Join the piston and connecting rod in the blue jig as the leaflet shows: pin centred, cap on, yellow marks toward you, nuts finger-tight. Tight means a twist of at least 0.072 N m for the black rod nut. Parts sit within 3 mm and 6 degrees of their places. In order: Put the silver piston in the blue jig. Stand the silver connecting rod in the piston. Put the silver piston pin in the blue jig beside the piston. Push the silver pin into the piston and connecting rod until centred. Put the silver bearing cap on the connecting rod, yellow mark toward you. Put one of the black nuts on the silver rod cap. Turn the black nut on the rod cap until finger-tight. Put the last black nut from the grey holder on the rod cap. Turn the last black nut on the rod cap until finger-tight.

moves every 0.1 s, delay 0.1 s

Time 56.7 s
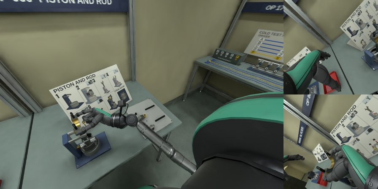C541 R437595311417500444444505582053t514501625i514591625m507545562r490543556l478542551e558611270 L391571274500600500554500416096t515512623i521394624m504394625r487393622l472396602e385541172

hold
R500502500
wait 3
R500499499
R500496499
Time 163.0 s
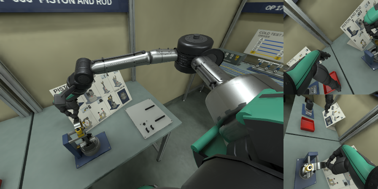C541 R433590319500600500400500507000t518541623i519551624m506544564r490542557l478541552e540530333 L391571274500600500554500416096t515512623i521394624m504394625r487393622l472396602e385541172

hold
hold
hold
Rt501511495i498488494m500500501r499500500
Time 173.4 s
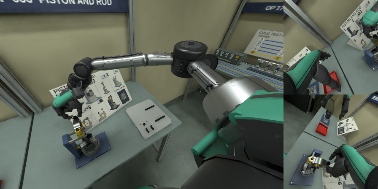C541 R433591318502600500405501470014t515527624i515567625m507544574r490541566l478539560e538535333 L391571274500600500554500416096t515512623i521394624m504394625r487393622l472396602e385541172

hold
Ri500501500
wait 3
R500494500
R500483500
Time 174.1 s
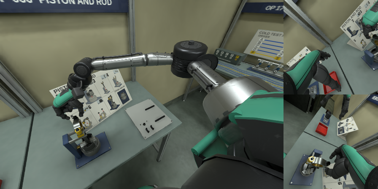C541 R433591318502600500405501470020t514523624i515571625m507544574r490541566l478539560e538535333 L391571274500600500554500416096t515512623i521394624m504394625r487393622l472396602e385541172

R508477505500502500500
R522480514500506500500
R536491521500511500500e540494501
R545500525500514500500e548494499
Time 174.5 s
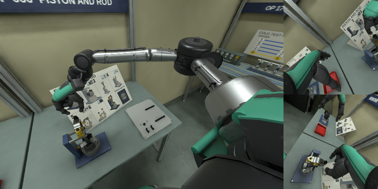C540 R436584321501600500404501473020t514523624i515571625m507544574r490541566l478539560e542532333 L391571274500600500554500416096t515512623i521394624m504394625r487393622l472396602e386541172

R548512523500515500500 Le500500500
R547520519500515500500e547507493
R545527514500515499500e544512491
R545535511499514499500e541515489
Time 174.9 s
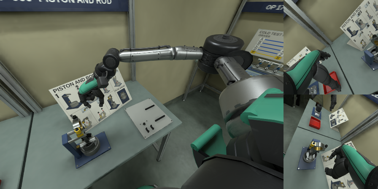C541 R454587329500600500400500493020t514523624i515571625m507544574r490541566l478539560e562531331 L391570274500600500554500416096t515512623i521394624m504394625r487393622l472396602e385541171

R544531512500514500500e542510485
R544533512500514499500
R544532512500515499500
R544534511500515499500
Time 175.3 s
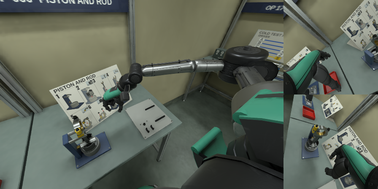C541 R472600334501600500401501514020t514523624i515571625m507544574r490541566l478539560e579537326 L391571274500600500554500416096t515512623i521394624m504394625r487393622l472396602e385541172

R544532512500515500500
R544532512500514500500
R544532512500514500500
R543533512500514500500
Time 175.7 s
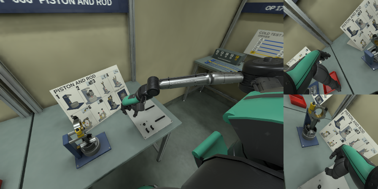C541 R490614339501600499406501534020t514523624i515571625m507544574r490541566l478539560e592541317 L391571274500600500554500416096t515512623i521394624m504394625r487393622l472396602e385541172

R541535513500515500500
R538538515500515499500
R531536515500513499500
R523529513500510500500
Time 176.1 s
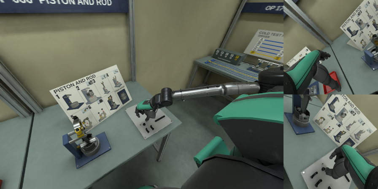C540 R506628344501600499415501552020t514523624i515571625m507544574r490541566l478539560e600543309 L391571274500600500554500416096t515512623i521394624m504394625r487393622l472396602e385541172

R514520509501507500500
R508511505501504500500
R503504502
hold
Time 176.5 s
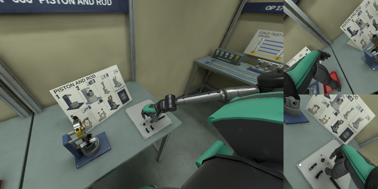C541 R513637348501600499421501561020t515523624i515571625m507544574r490541566l478539560e600544309 L391571274500600500554500416096t515512623i521394624m504394625r487393622l472396602e385541172

R500500500
hold
hold
hold
R498501500500508500500t500505500i500495500
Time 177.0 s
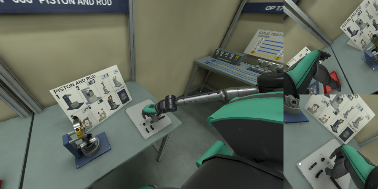C541 R513637348501600499421501561020t515523624i515571625m507544574r490541566l478539560e600544309 L391571274500600500554500416096t515512623i521394624m504394625r487393622l472396602e385541172

R497503500500515500500
R495503499500519500500t500502500i500498500
R495503499500520500500t501506499i501493498m499500499r500500499l501500499
R495503499500520500500t500501500i500499500m499500500r500499500l501500500
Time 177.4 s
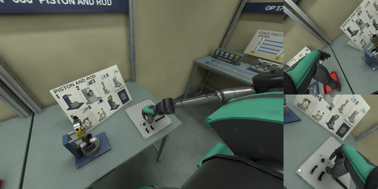C540 R512638348501600499434501575014t515527624i515567625m507544574r490541566l478539560e599545310 L391571274500600500554500416096t515512623i521394624m504394625r487393622l472396602e385541172

R495503499500520500500t501503499i501495499
R495503499501519500500t501508498i501492498m500500498r500500498l500501498e485504513
R495503500501519500500t500499501i499501501m500500501r500501500l500501500
R495503500500519500500l500500501
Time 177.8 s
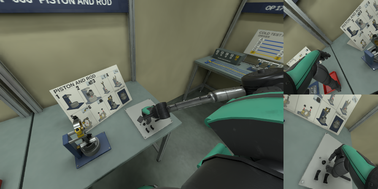C541 R510639347500600500457500590004t516533623i516559624m506544573r490540565l479539558e595547314 L391571274500600500554500416096t515512623i521394624m504394625r487393622l472396602e385540172

R495504499499520500500i499506501r500500501
R496504499500520500500
R497505499500519500500t500499500
R497508499500513500500
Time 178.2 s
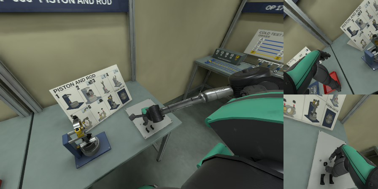C541 R509641347500600499484501599011t515528625i515565625m506544575r490540566l479539560e588549319 L391571274500600500554500416096t515512623i521394624m504394625r487393622l472396602e385541172

R497511500500507499500
R498511500
R500508500
R501504500
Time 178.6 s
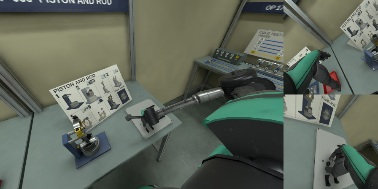C541 R508645347500600499493501600012t515528625i515565625m506544575r490540566l479539560e583552322 L391571274500600500554500416096t515512623i521394624m504394625r487393622l472396602e385541172

hold
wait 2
Rt500503500i500499501
Rt500505500i500497501
Rt500506500i500496500
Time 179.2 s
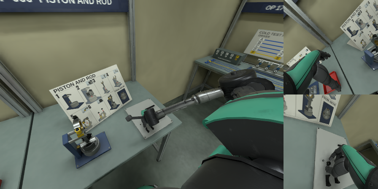C541 R508645347500600499493501600012t515528625i515565625m506544575r490540566l479539560e583553322 L391571274500600500554500416096t515512623i521394624m504394625r487393622l472396602e385541172

Rt500505500i501493500
Rt500505500i501493500
Rt500505500i501494500
Rt500502500i500496499
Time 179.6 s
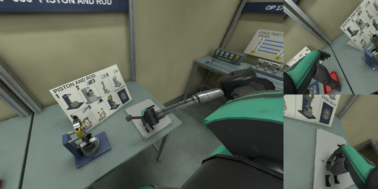C541 R508645347500600500493500600003t515534625i516561626m506544575r490540566l479539560e583553322 L391571274500600500554500416096t515512623i521394624m504394625r487393622l472396602e385541172

Rt500507497i501490496m500500498r500500499l500500499
Rt501514495i502484494m500500497r500500497l501500497
Rt502518493i503482493m500500497
Rm500500497r500500497l501501497
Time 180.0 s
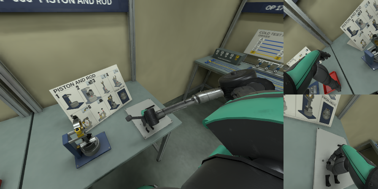C541 R508645347500600500493500600001t515535625i516558626m506544573r490540565l479539559e583553322 L391571274500600500554500416096t515512623i521394624m504394625r487393622l472396602e385541172

Rt502518493m500500497r500500497l501500497
Rm500500497
Rt502517494m500500497r500500497l500500498
hold
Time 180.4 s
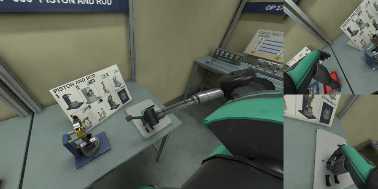C541 R508645347500600500493500600000t515536624i516558626m506544569r490540561l479539555e583553322 L391571274500600500554500416096t515512623i521394624m504394625r487393622l472396602e385541172

Rm500500497r500501497l500500498
R500500500
R500494500m500500497r500501498l500501498
R500487500500499500500
R498481499500496501500m500500497r499501499
